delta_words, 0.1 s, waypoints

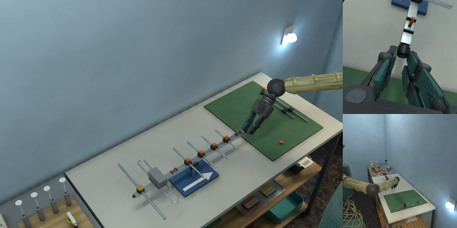R 363 1323 1374, -51 77 -39, -60 0 80, 21. Base. Camera 2231, 0 67 75, 100 0 0

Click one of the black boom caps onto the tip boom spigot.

R left 8 down 2 near 6 tipaway 0 close 20 B500500499
